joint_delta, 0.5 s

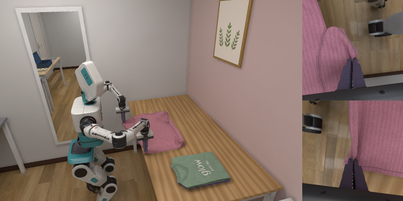R joints 98 52 -104 105 93 -82 -39, 453 -251 31, 1 0 -100, 100 1 1, 3. L joints 103 60 -108 133 90 -81 -18, 330 227 31, 0 1 -100, -100 -1 0, 3. Torso joints 281. Base. Camera 234 -1458 1050, 20 88 -43, 97 -24 -3

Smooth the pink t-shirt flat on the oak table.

R500499500498501499499499 L499498500497502499498499 B501500500
